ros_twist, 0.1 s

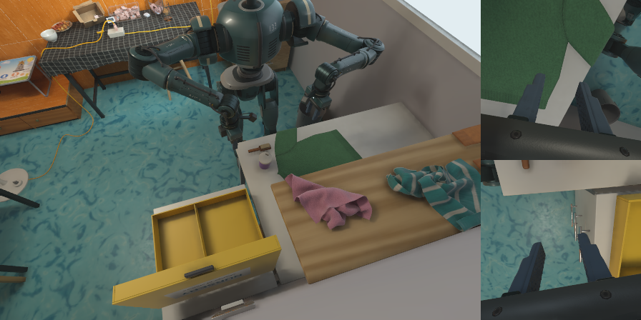R 434 -202 990, 0 0 -100, 99 15 0, 41. L 389 172 993, 1 0 -100, -99 -16 -1, 39. Base. Camera 943 -292 1730, -49 11 -86, 27 96 -3

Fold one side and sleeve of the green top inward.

right_twist: {linear: {x: 0.000, y: 0.000, z: 0.000}, angular: {x: 0.00, y: 0.00, z: 0.00}}
right_gripper: {position: 0.041}
left_twist: {linear: {x: 0.000, y: 0.000, z: 0.000}, angular: {x: 0.00, y: 0.00, z: 0.00}}
left_gripper: {position: 0.039}
cmd_vel: {linear: {x: 0.000, y: 0.169}, angular: {z: 0.00}}
